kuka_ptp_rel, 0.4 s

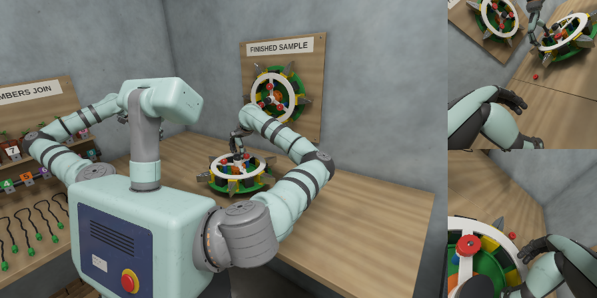R joints 98 40 -50 90 106 -89 39, 583 22 952, 0 0 -100, 55 83 0, 49, tips 14 8 104, 20 69 105, 5 69 105. L joints 114 117 -78 113 142 -78 10, 468 368 1019, -1 -1 -100, -82 57 0, 49, tips 13 -9 104, 20 -70 105, 5 -70 105. Torso joints 119. Base. Camera -178 -394 1363, 77 49 -41, 49 -87 -11

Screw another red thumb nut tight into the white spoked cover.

R: PTP_REL {A1 -0.97, A2 1.04, A3 1.51, A4 -4.35, A5 1.59, A6 -0.05, A7 -6.00}
R: GRIP(46.1)
R: SET_thumb({thumb_x -2.5, thumb_y 1.4, thumb_z 0.9})
L: PTP_REL {A1 0.07, A2 -0.16, A3 0.16, A4 0.14, A5 -0.15, A6 -0.11, A7 0.43}
L: GRIP(48.4)
